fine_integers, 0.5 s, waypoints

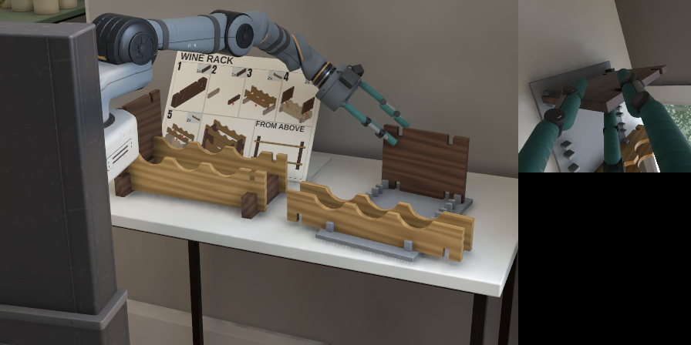R 649 -513 145, -5 -80 -60, 32 -59 75, 47. Base. Camera -1254 -669 786, 90 23 -36, 24 -97 -1
64942,-51251,14502,22036,3316,-2299,4699,0,0,0

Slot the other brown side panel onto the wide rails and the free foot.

64953,-51290,14280,22021,3334,-2326,698,5,21,-1
